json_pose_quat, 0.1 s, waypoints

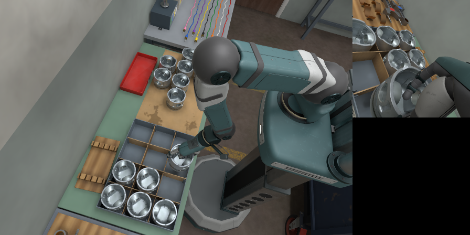R 337 134 189, 0 -8 -100, 87 49 -3, 60, tips 16 9 125, 20 50 120, 4 116 123. Base. Camera 391 491 1069, 3 -51 -86, -96 -27 12
{"arm": {"position": [0.337, 0.134, 0.189], "rotation": [0.022, 0.503, 0.863, -0.032], "gripper": 0.060, "thumb": [0.016, 0.009, 0.125], "index": [0.020, 0.050, 0.120], "middle": [0.004, 0.116, 0.123]}, "base": [0.000, 0.000, 0.000]}

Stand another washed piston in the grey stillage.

{"arm": {"position": [0.335, 0.220, 0.182], "rotation": [0.025, 0.404, 0.914, -0.025], "gripper": 0.045, "thumb": [0.015, 0.032, 0.122], "middle": [0.004, 0.094, 0.127]}, "base": [0.000, 0.000, 0.001]}
